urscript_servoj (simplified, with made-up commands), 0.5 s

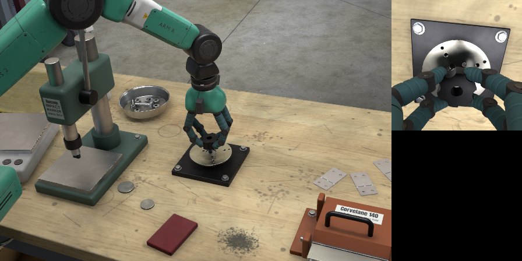R joints 50 52 78 0 50 44, 435 -447 74, 0 0 -100, -6 -100 0, 18, tips 19 -18 145, 18 16 144, -18 20 145, -18 -16 144. Torso joints 893. Camera -597 -738 818, 79 25 -55, 24 -97 -9
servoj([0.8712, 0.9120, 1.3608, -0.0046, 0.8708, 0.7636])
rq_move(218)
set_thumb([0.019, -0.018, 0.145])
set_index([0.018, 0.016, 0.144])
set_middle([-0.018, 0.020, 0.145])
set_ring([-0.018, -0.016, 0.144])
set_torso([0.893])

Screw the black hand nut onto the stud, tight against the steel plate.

servoj([0.8747, 0.9102, 1.3686, 0.0017, 0.8628, 1.7973])
rq_move(248)
set_thumb([0.018, 0.010, 0.130])
set_index([0.020, -0.019, 0.123])
set_middle([-0.016, -0.021, 0.120])
set_ring([-0.016, 0.018, 0.125])
